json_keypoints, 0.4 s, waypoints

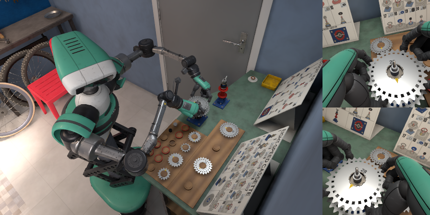R 542 113 116, 14 45 -88, 96 -28 1, 40, tips 15 9 117, 15 85 118, 7 43 74, -10 40 66, -22 39 59. L 565 189 115, -11 -40 -91, -96 27 -1, 41, tips 15 -9 117, 15 -85 118, 6 -43 74, -9 -40 66, -21 -39 60. Base. Camera 609 -644 995, -21 64 -74, 97 20 -10
{"right": {"points": [525.9, 59.6, 221.6, 513.4, 121.7, 115.4, 571.3, 105.0, 115.9], "thumb": [15.0, 8.8, 117.2], "index": [14.7, 85.3, 118.3], "middle": [6.7, 42.8, 74.2], "ring": [-9.9, 40.1, 65.7], "little": [-21.6, 38.9, 59.3]}, "left": {"points": [577.8, 236.8, 224.7, 535.8, 197.2, 115.2, 594.3, 180.7, 115.6], "thumb": [15.1, -8.5, 117.0], "index": [15.1, -85.3, 118.2], "middle": [6.2, -43.2, 73.9], "ring": [-9.5, -40.4, 65.6], "little": [-20.9, -38.9, 59.7]}, "base": [0.0, 0.0, 0.000]}

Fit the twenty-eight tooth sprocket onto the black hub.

{"right": {"points": [524.7, 57.5, 211.8, 511.9, 119.6, 105.5, 570.4, 102.9, 106.2], "thumb": [15.0, 7.8, 117.2], "index": [16.7, 83.3, 117.3], "middle": [6.6, 43.8, 75.2], "ring": [-9.9, 40.1, 65.6], "little": [-21.4, 38.9, 59.2]}, "left": {"points": [578.3, 239.0, 215.4, 536.3, 199.2, 106.1, 594.2, 182.9, 106.3], "thumb": [16.6, -9.0, 116.6], "index": [15.6, -84.6, 117.7], "middle": [6.2, -43.8, 75.3], "ring": [-9.5, -40.4, 64.6], "little": [-20.7, -38.8, 59.7]}}
